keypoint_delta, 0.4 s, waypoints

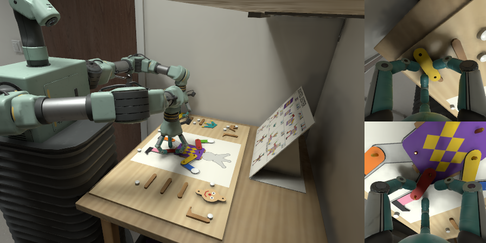R -28 525 796, 1 100 0, 14 0 -99, 40, tips 0 -28 133, 24 14 132, -24 14 133. L 5 528 1165, 1 100 0, 89 0 -46, 28, tips 0 25 133, 16 -11 131, -17 -12 131. Base. Camera 547, 2 44 90, 100 -4 0

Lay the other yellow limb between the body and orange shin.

R507464467499500505499499495t500500499i499500500m501500500 L500483495486501504512500490t500496498i499502499m501503499 B500500500
